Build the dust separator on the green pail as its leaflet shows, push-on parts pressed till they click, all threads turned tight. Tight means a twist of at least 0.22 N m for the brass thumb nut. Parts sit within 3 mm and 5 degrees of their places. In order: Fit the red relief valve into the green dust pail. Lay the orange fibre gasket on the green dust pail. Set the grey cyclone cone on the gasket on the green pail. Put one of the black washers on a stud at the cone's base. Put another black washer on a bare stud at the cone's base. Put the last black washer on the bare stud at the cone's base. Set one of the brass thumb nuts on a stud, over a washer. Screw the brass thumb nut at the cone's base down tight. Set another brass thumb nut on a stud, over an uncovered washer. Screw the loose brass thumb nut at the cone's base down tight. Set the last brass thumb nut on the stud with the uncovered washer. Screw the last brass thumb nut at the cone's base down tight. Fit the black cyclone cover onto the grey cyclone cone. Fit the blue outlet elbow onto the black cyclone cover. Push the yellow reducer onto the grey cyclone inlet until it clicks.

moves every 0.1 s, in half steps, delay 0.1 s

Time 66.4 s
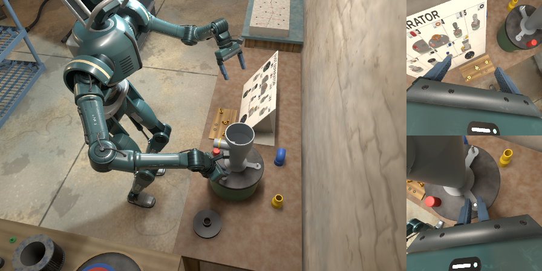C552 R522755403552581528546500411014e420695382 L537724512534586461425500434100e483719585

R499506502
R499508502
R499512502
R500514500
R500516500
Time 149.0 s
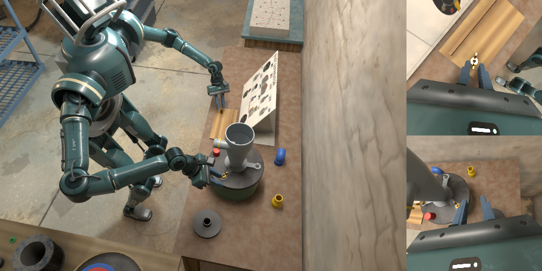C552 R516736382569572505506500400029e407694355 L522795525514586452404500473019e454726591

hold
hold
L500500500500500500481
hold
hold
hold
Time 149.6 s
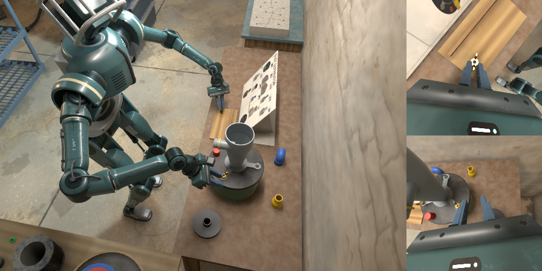C552 R516736382569572505506500400029e407694355 L522795525514586452404500473008e454727590

hold
hold
R494490501 L500492500
R489476502 L499482502
R481454504 L501460506
R472436505 L500440510
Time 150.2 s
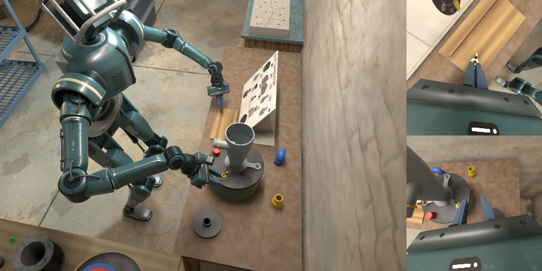C552 R515734382569572504506500400029e406693354 L522794525514586452404500473003e454726591

R464422507 L502422518
R460418509 L500412524
R461422507 L502406528
R465430505 L504404529
R475450505 L505404532
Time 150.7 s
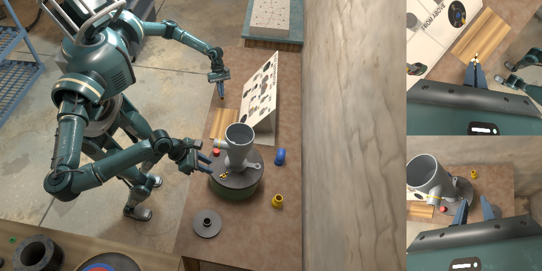C552 R505714384569572504506500400029e399687353 L523773530514586452404500472003e453717599

R483470503 L504404534
R492486502 L505404532
L505408532
L506412533
L507422532
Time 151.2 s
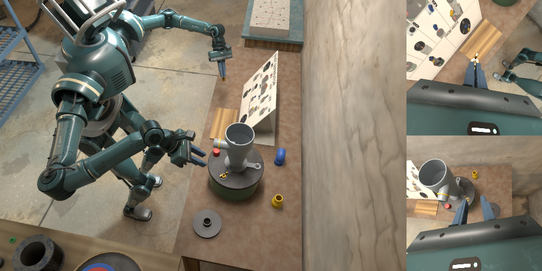C552 R501706385569572505506500400029e397685352 L524747539514586451404500473003e453706604

L506442523502500501500
L505464513
L503484507
hold
hold
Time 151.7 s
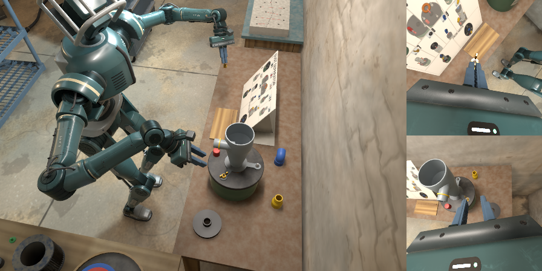C552 R501706385569572505506500400029e397685352 L526733544514587452404500473003e454702605

hold
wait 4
B502500496
B506501485
B512502468
B518503452
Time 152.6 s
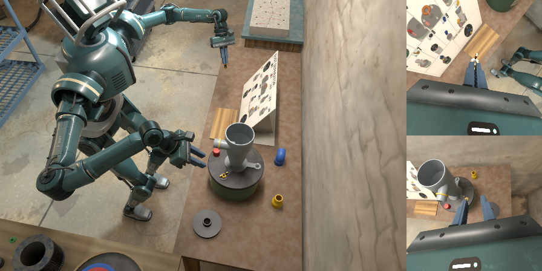C552 R500706383569572503505500400029e395685352 L528733542513587452403500474003e457702604

L501502498 B523503440
B526503434
B527503432
B526503434
B523503441
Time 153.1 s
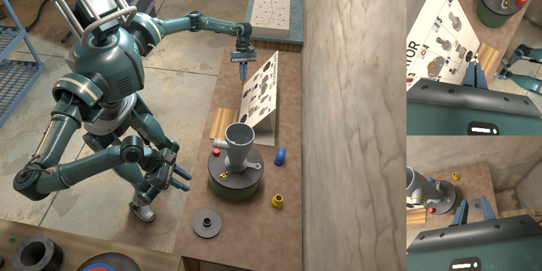C552 R487706360568572488483500402029e378685353 L548733509502587450400500496003e493702585

B518503452
B512502467
B506501483
B503501490
B505503483
